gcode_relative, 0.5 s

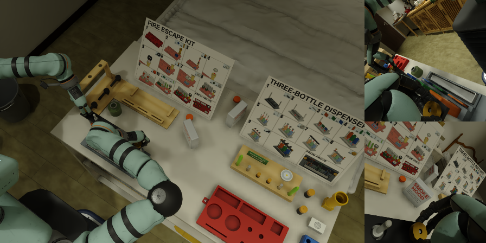R 504 -134 183, 0 0 -100, 81 -59 0, 16, tips 9 25 104, 22 55 105, 3 52 104. L 506 123 182, 0 0 -100, 28 96 0, 18, tips 14 -24 105, 21 -55 105, 4 -53 104. Base. Camera 237 -497 1192, 38 25 -89, 54 -84 0

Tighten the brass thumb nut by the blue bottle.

T1 G91 G1 X0.1 Y-0.2 Z0.3 A-0.1 B0.3 C8.6 S26.5
T1 M100 (thumb) -3.2 -14.9 2.3
T1 M100 (index) 1.3 10.3 1.3
T1 M100 (middle) 0.0 10.3 1.6
T2 G91 G1 X-1.1 Y-0.2 Z0.4 A-0.5 B0.0 C8.1 S27.3
T2 M100 (thumb) 2.0 13.7 2.5
T2 M100 (index) 0.7 -9.8 0.8
T2 M100 (middle) 0.1 -10.2 1.3
